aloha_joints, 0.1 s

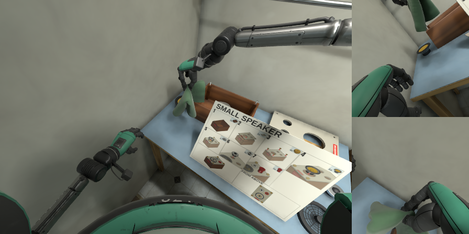R joints 110 37 -117 97 100 -37 5, 517 -53 282, 0 0 -100, 62 79 0, 2, tips 14 32 125, 26 47 125, 8 51 126, -10 43 56, -22 42 51. L joints -31 32 -8 124 19 -23 3, 367 166 85, 39 -15 -91, -84 35 -42, 46, tips 15 -17 124, 21 -77 125, 4 -77 125, -13 -77 121, -27 -79 109. Torso joints 353. Base. Head 0 50. Camera 88 -11 627, 62 0 -79, 0 -100 -1
[-0.538, 0.553, -0.139, 2.172, 0.326, -0.409, 0.049, 0.47, 0.015, -0.017, 0.124, 0.021, -0.077, 0.125, 0.004, -0.077, 0.125, -0.013, -0.077, 0.121, -0.027, -0.079, 0.109, 1.926, 0.646, -2.039, 1.698, 1.740, -0.643, 0.085, 0.02, 0.014, 0.032, 0.125, 0.026, 0.047, 0.125, 0.008, 0.051, 0.126, -0.010, 0.043, 0.056, -0.022, 0.042, 0.051, 0.353, 0.000, 0.000, 0.000, -0.002, 0.872]

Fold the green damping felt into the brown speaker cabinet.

[-0.537, 0.552, -0.140, 2.169, 0.326, -0.407, 0.049, 0.48, 0.015, -0.017, 0.124, 0.021, -0.078, 0.126, 0.004, -0.078, 0.125, -0.013, -0.077, 0.121, -0.028, -0.079, 0.109, 1.917, 0.705, -2.022, 1.644, 1.828, -0.690, -0.062, 0.00, 0.018, 0.067, 0.111, 0.019, 0.034, 0.119, 0.004, 0.036, 0.117, -0.010, 0.043, 0.056, -0.021, 0.042, 0.051, 0.354, 0.000, 0.000, 0.000, -0.002, 0.872]
